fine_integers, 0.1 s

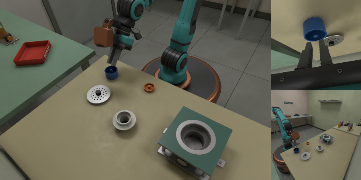R 514 118 69, 59 16 -79, -25 97 0, 16. Camera 716 705 559, -30 -60 -74, -85 52 -7
51410,11762,6868,-3183,24691,1127,1594

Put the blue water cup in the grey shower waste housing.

52625,12220,5656,-3183,24693,1127,1593
